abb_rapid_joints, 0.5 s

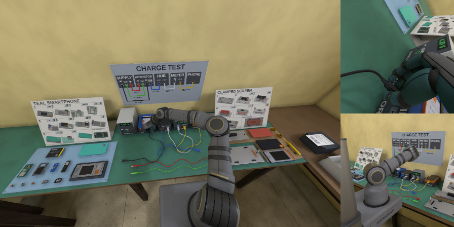R joints -154 -70 -111 86 -43 39 -57, 521 250 44, 18 1 -98, -3 100 0, 15, tips 13 25 105, 20 52 105, 5 54 105. Torso joints 513. Base. Head -6 44. Camera 22 151 690, 71 -7 -70, -10 -99 0
MoveAbsJ [-154.4,-69.9,-110.5,86.0,-43.0,39.4,-56.5], vmax, fine, tool0;
g_MoveTo 15.2;
Set_thumb [12.8,25.2,104.6];
Set_index [20.5,52.4,105.3];
Set_middle [4.9,53.6,105.3];
Set_torso [513.4];
Set_base [0.0,0.0,0.0];
Set_head [-5.8,44.1];

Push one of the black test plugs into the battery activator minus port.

MoveAbsJ [-155.6,-71.1,-110.0,82.9,-41.4,43.3,-56.9], vmax, fine, tool0;
g_MoveTo 0.0;
Set_thumb [13.6,33.5,103.1];
Set_index [19.8,46.2,104.6];
Set_middle [5.0,47.7,104.6];
